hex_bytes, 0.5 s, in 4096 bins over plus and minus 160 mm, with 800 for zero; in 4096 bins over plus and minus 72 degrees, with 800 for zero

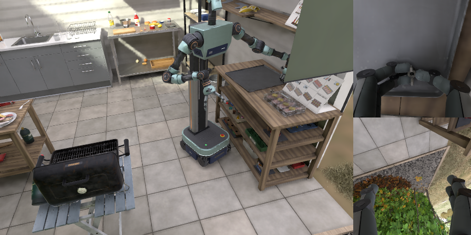R 229 909 1403, 33 82 -47, 94 -32 11, 126, tips 0 -75 146, 12 74 147, -12 74 147. L 1005 1067 2008, 0 100 0, 95 0 30, 5, tips 0 14 129, 12 -10 130, -12 -7 130. Base. Camera 1870, -3 58 81, 100 6 0

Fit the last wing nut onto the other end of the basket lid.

800800800800800800000800800800800800800800800800805809730800800800FFF8007E87F38008177F98008137F2800800800
